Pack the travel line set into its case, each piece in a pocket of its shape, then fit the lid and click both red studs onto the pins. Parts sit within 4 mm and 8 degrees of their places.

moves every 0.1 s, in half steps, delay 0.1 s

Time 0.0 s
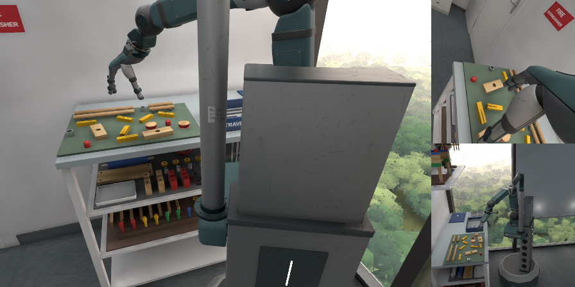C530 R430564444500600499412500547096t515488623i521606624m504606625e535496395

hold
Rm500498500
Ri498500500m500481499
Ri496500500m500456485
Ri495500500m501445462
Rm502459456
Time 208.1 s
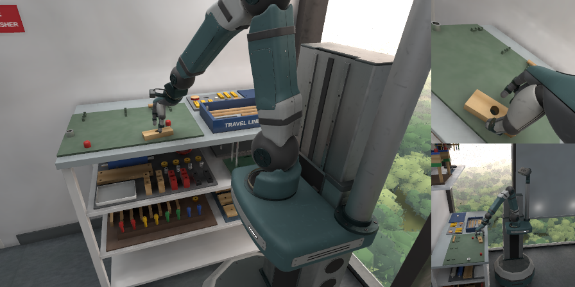C530 R446603466478597489454500589030t515515625i515578625m506543574e523497400

R500516500
hold
hold
Rt500505500i500495500
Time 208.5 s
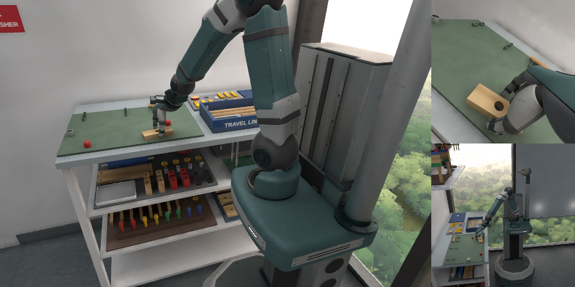C530 R446607466478597489454500589030t515515625i515578625m506543574e521498402

hold
Rt500505500i500495500
Rt500505500i500495500
Rt500504500i500495500
Rt500501500i500498500
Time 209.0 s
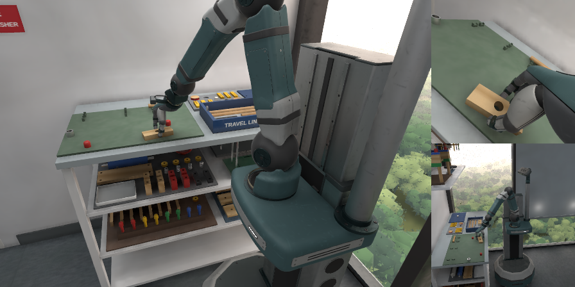C530 R446607466478597489454500589022t515520625i515573626m506543574e521498402

Rt500505499i501494499m500500499
Rt500508498i501492498m500500497
hold
Rt501510498i501491498m500500497
Rm500500497
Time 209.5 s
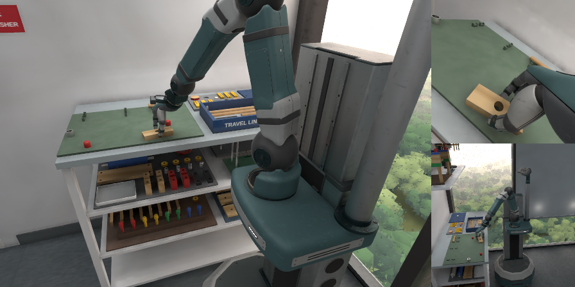C530 R446607466478597489454500589021t515521624i515572625m506543571e521498402

Rt501509499m500500497
Rm500500497
R500500500501498498500
R498500499504488493500m500500497
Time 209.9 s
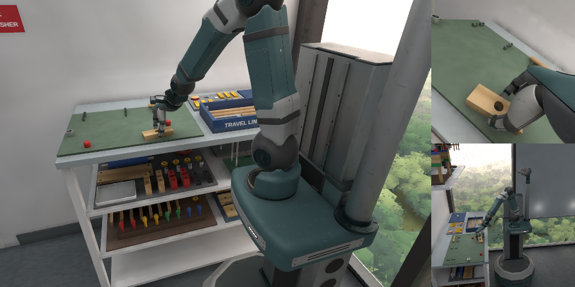C530 R446607466478597489454500589021t515521625i515572625m506543567e521498402

R497500498507478485500
R497500498511474483500
R497498498512472484500m500501498
R497498498512472484500
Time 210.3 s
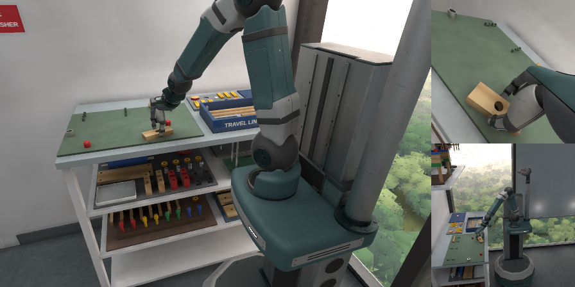C530 R446607466490599493440500580021t516521625i515572625m506543565e520498402

R495500497512472484500
R498502496514472485500
R498500496515472488500
R498500496515472488500
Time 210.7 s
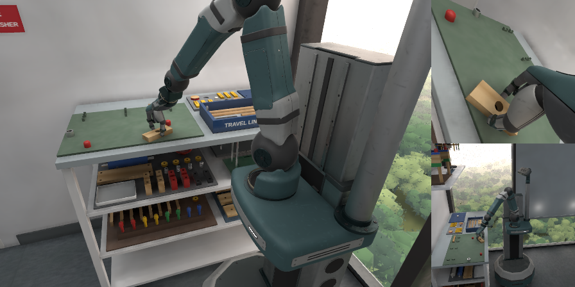C530 R446607466502600502424500565022t516521625i515572625m506544563e519498402

R497500498515472488500
R498494496514476490500
R499486497511480493500
R499468497
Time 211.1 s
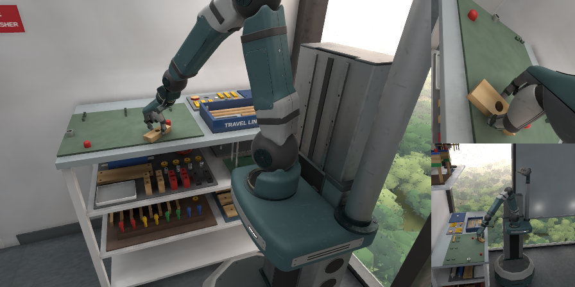C530 R446606466508599514413500550022t516521625i515572625m506544563e519498402

R498452499503496499500
R500464500
hold
hold
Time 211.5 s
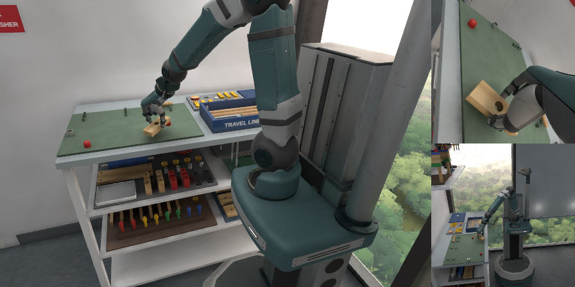C530 R446599466509598516411500546022t516521625i515572625m506544563e523497398

hold
R525476509498508499500
R553454521494516498500
R575448531492524497500
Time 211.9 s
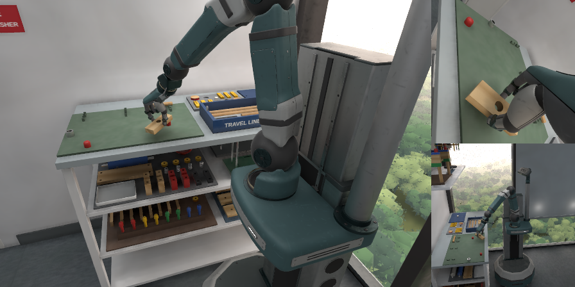C530 R449596467510598515413501550022t516521625i515572625m506544563e525497397

R588454537490528496500
R599466541490530496500
R606478546490532496500
R608488547490534496500
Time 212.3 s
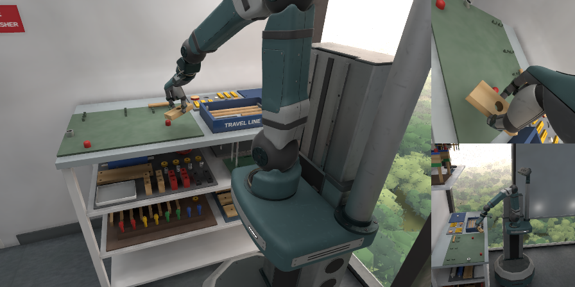C530 R468587474514599506426506567022t516521625i515572625m506544563e533496391

R609494548490536496500
R612496547490536496500
R612498547489536498500
R615502547489538498500
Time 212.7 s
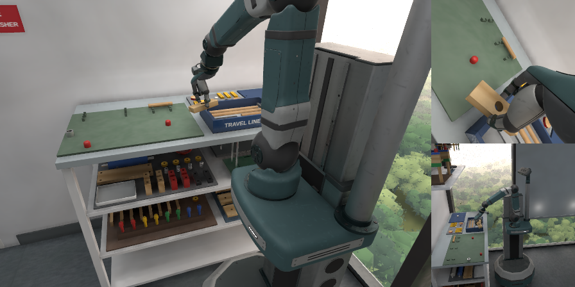C530 R490585483515599494446513583022t516521625i515572625m506544563e534496389

R613510545491536499500
R594536538494528498500
R568558527494520498500
R540564516
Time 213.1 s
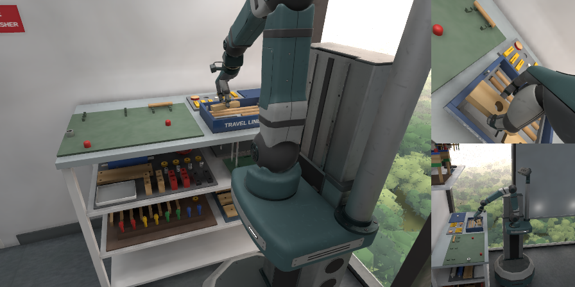C530 R510591491513598484467519593022t516521625i515572625m506544563e533496394

R518558505500504500500
R507544500
R504530500
hold
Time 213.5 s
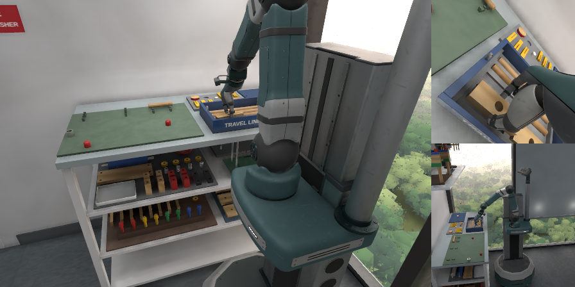C530 R513602492512598483471520593022t516521625i515572625m506544563e532497401

R500504500
hold
hold
R500500500
R500504500498498499500
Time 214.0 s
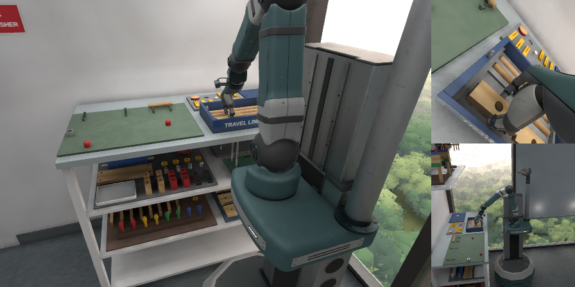C530 R513603492512598483471520593022t516521625i515572625m506544563e532497402

R500510500
R500514500500500500500
R499510502
R498506503
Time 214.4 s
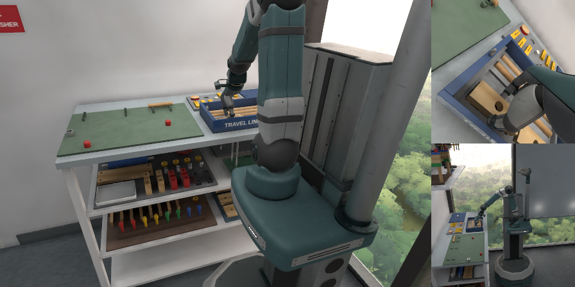C530 R513605492513598483470520593022t516521625i515572625m506544563e532497404

hold
hold
hold
hold
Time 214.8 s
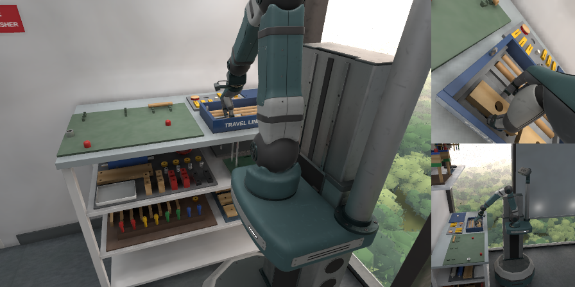C530 R513606493513598483470520593022t516521625i515572625m506544563e532497405

R502500501t500507499i501494499
Rt500502500i500498500
Rt500499500i500501500
Rt500497500i500503500
Rt500497500i500503500
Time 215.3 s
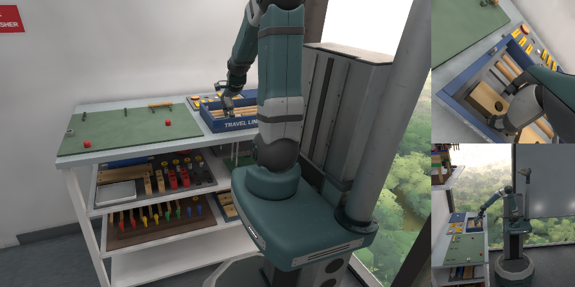C530 R513606493513598483470520593024t516520625i515573625m506544563e532497405

hold
hold
hold
R500498500
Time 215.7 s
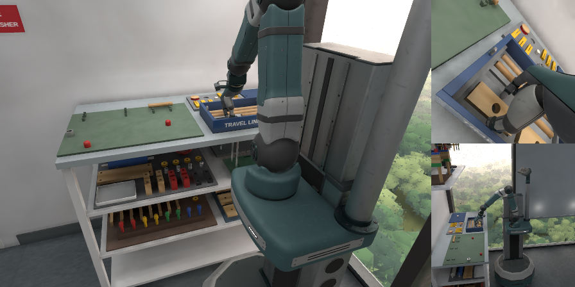C530 R513606493513598483470520593027t515518625i515575625m506544563e532497405

R500486500i500501500
R500474500m500500502
R500462500m500499506
R500460500m500499507
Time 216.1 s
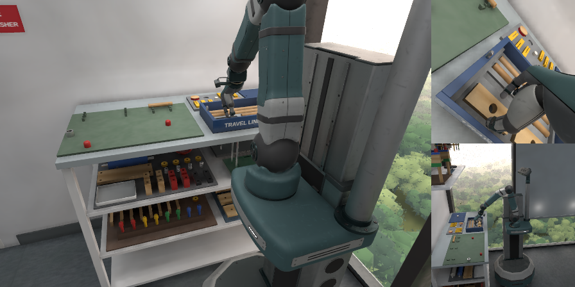C530 R513602493513598483470520593027t516517625i515576625m506544565e532497403

R500472500m500499507
Rm500500505
hold
hold
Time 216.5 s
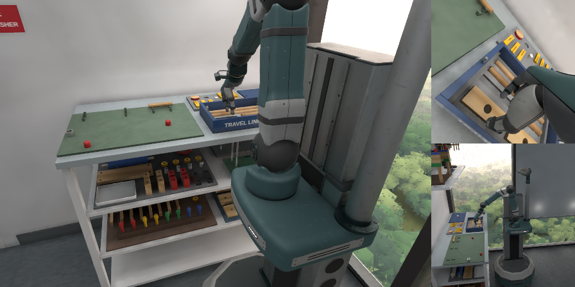C530 R513597493513598483470520593027t516517625i515576625m506543573e533497400

R489470498500498500500t500503500i500498500
R473442495502494501500t500507499i500494499m500500499
R441450489502486501500t500503500i500498500m500500501
R409472483502478501500t500506499i501495499m500500499
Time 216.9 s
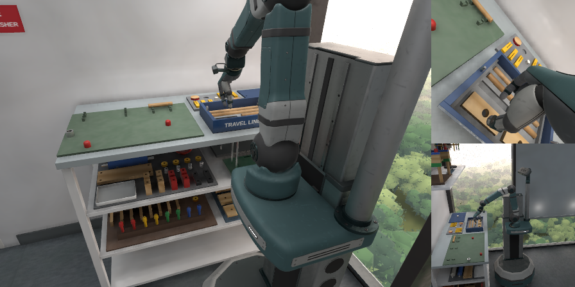C530 R509589492513598484467519592021t516521624i515572625m506543573e533496397

R392490479503476502500t500501500i500499500m500500501
R387498476504476505500t500505499i500495499m500500499
R386502478502476504500t500501500i499500500m500500501
R383504478502476504500t499498501i499501501
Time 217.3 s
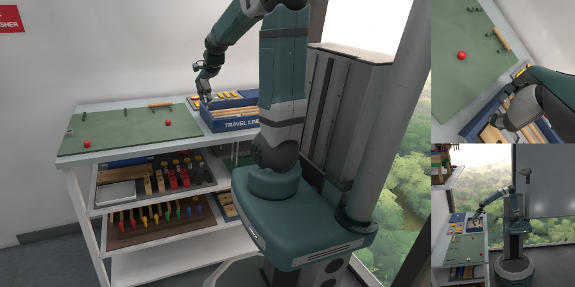C530 R487587488514598489450517585016t516525624i516569624m506543573e531496396

R383504476502476504500i500502501
R384502474504478505500
R386502475504480505500
R386502475501480506500t500500499
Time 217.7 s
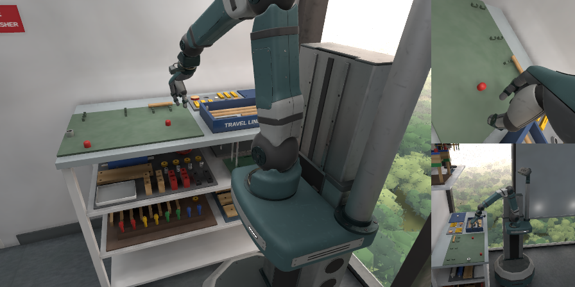C530 R464587484513599493436514575020t515522625i515571625m506543574e526497401

R386504475501480506500
R386504475501482506500
R386502475501484506500
R386502475503484507500
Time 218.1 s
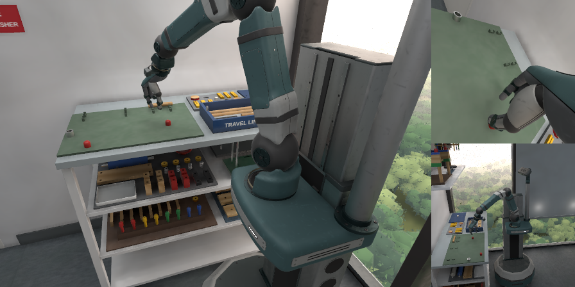C530 R440588479511599496425511566020t515522624i515571625m506543574e518499406

R386504475503484507500
R387504476501486506500
R387506476501488506500
R387508476501488506500
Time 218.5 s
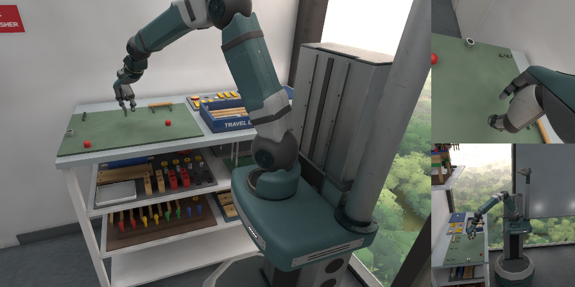C530 R416588475508600498418508557020t515522624i515571625m506543574e506504411

R389512477501488506500
R391518478501490506500
R392524477500490507500
R393530478500492507500
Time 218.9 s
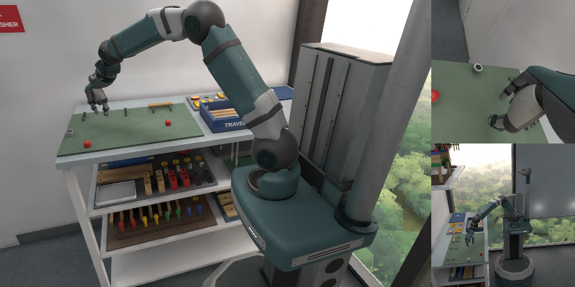C530 R392591470505600499413505550020t515522624i515571625m506543574e492513415

R397532480501492506500
R403534481501492506500
R421528483501494506500
R442520487501496506500
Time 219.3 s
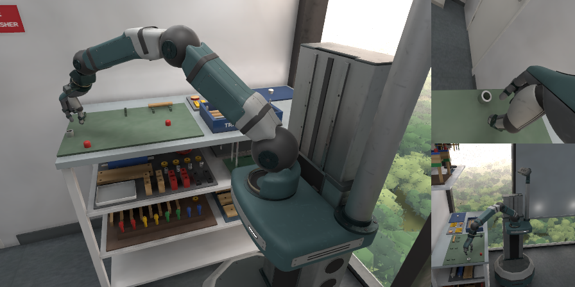C530 R371597466502600500410502544020t515522624i515571625m506543574e477526418

R470512495
hold
hold
hold
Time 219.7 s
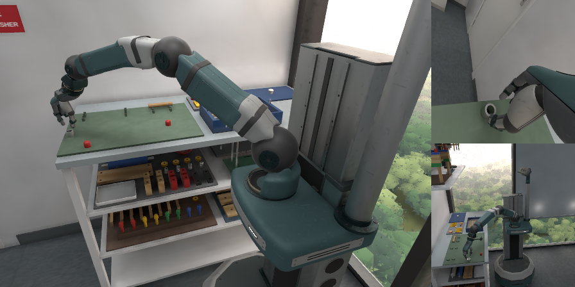C530 R365599465500600500410500543020t515522624i515571625m506543574e472532418

R498516499
R497532501
R498534499
R500528500
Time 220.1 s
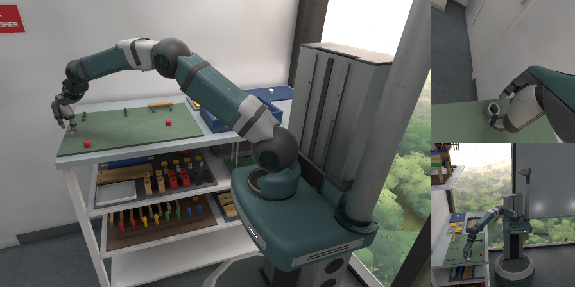C530 R365604465500600500410500543020t515522624i515571625m506543574e471533418

R500516500
hold
hold
Rt500504500i500495500
R499498497
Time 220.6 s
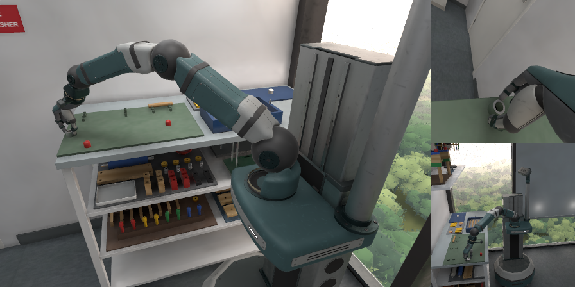C530 R365607465500600500410500543020t515522624i515571625m506543574e471534419

Rt500504500i500495500
R500500500t500503500i500495500
Rt500503500i500495500
Rt500503500i500494500
